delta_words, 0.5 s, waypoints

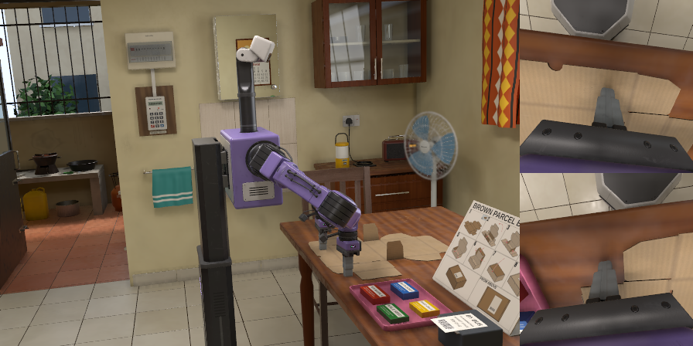R 273 708 1795, -3 100 -6, -24 5 97, 0. L 219 706 2091, -4 100 -1, -11 0 99, 0. Base. Camera 1476, -1 18 98, 100 6 0

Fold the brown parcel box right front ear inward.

R left 4 down 2 away 23 tipleft 1 L right 1 down 9 away 1 tipleft 1 B500500500
